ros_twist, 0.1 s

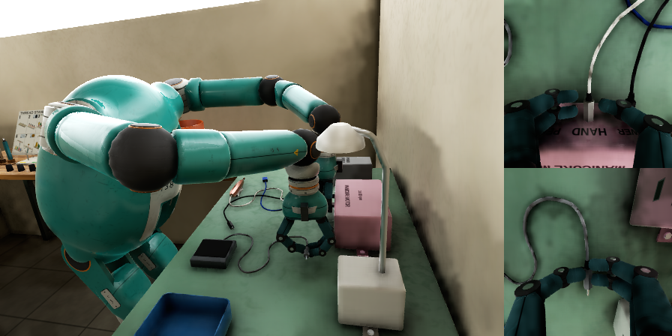R 534 -178 25, 1 0 -100, 99 10 1, 3, tips 0 -11 127, 12 8 130, -12 10 130. L 564 18 38, -1 0 -100, 4 100 0, 26, tips 0 22 130, 12 -21 130, -12 -21 130. Base. Camera 608 -782 434, -27 91 -32, 96 25 -9

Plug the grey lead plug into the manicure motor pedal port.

right_twist: {linear: {x: -0.021, y: 0.089, z: 0.130}, angular: {x: 0.02, y: -0.01, z: 1.14}}
right_gripper: {position: 0.000}
right_thumb: {thumb_x: 0.000, thumb_y: 0.000, thumb_z: 0.000}
right_index: {index_x: 0.000, index_y: 0.000, index_z: 0.000}
right_middle: {middle_x: 0.000, middle_y: 0.000, middle_z: 0.000}
left_twist: {linear: {x: -0.025, y: 0.013, z: 0.040}, angular: {x: 0.00, y: 0.00, z: 0.00}}
left_gripper: {position: 0.032}
left_thumb: {thumb_x: 0.000, thumb_y: 0.000, thumb_z: 0.000}
left_index: {index_x: 0.000, index_y: 0.000, index_z: 0.000}
left_middle: {middle_x: 0.000, middle_y: 0.000, middle_z: 0.000}
cmd_vel: {linear: {x: 0.000, y: 0.000}, angular: {z: 0.00}}
